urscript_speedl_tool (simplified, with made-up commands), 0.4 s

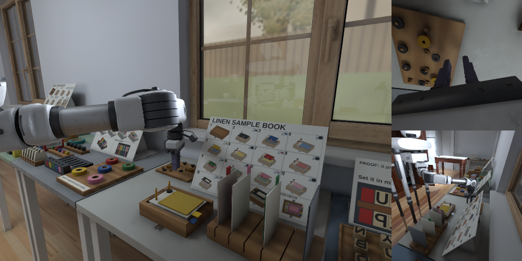R -86 334 839, -1 100 0, -23 0 -97, 25. Base. Camera 392, 0 21 98, 100 1 0

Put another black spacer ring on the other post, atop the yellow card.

speedl(in_tool([0.010, -0.104, 0.013, 0.00, -0.01, -0.10]), a=5)
rq_move(196)
set_base([0.000, 0.000, 0.000])
